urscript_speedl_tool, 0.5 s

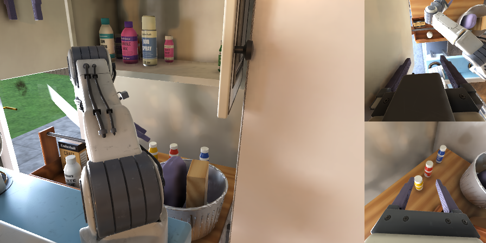R -137 413 893, 72 65 26, 32 2 -95, 58. L -402 0 718, 0 100 0, 93 0 -37, 80. Camera 1574, 0 37 93, 100 -1 0

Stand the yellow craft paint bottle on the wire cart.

speedl(in_tool([0.030, 0.061, -0.070, 0.03, 0.02, 0.00]), a=5) # right
rq_move(70) # right
speedl(in_tool([0.000, 0.000, 0.000, 0.00, 0.00, 0.00]), a=5) # left
rq_move(0) # left
